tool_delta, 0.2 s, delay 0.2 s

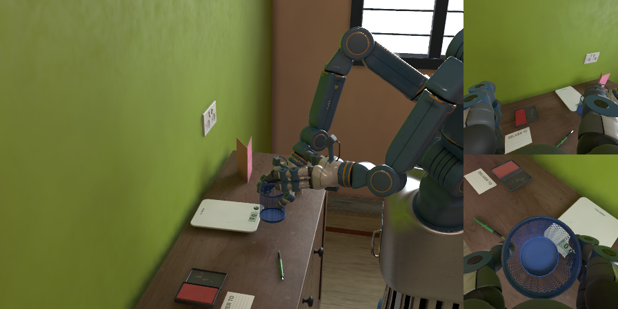R 108 856 1457, -60 73 -34, -49 0 87, 72, tips 0 -48 116, 15 47 118, -16 47 118. L 141 599 1145, -82 14 55, 56 -1 83, 115, tips 0 72 116, 15 -71 117, -15 -71 117. Camera 1790, -1 44 90, 100 3 0

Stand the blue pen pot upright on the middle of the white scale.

R534574529476500526485t500508499i500494500m500492500 L500500500
